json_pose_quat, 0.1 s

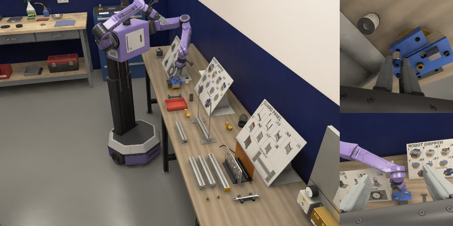R 389 48 560, 47 67 -57, 82 -57 0, 94. L 420 178 100, -19 -1 -98, 8 -100 0, 17. Base. Camera 1741 -1558 1138, -53 65 -54, 78 63 -2
{"right": {"position": [0.389, 0.048, 0.560], "rotation": [0.214, -0.787, -0.409, -0.409], "gripper": 0.094}, "left": {"position": [0.420, 0.178, 0.100], "rotation": [0.002, 0.995, 0.040, -0.095], "gripper": 0.017}, "base": [0.000, 0.000, 0.000]}

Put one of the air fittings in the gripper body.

{"left": {"position": [0.420, 0.178, 0.094], "gripper": 0.000}}
